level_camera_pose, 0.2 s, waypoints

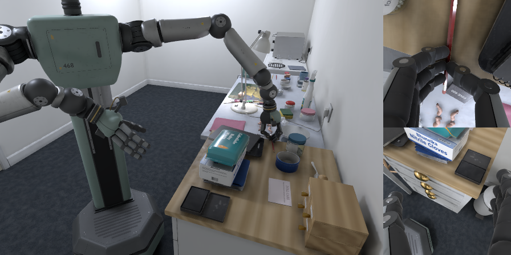R -165 404 661, 78 62 10, 18 -7 -98, 126, tips 0 -75 145, 23 74 147, 0 74 147, -23 74 147. L 387 592 983, 21 98 -5, -96 21 18, 0, tips 0 7 144, 23 -6 146, 0 -8 147, -23 -8 146. Camera 611, 0 48 88, 100 0 0
R459601415578562510518493402126t500500500i500500500m500500500r500500500 L597648496521598495404521518000t500500500i500500500m500500500r500500500

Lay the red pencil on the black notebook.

L597647496t500501500i500498500m500499500r500498500
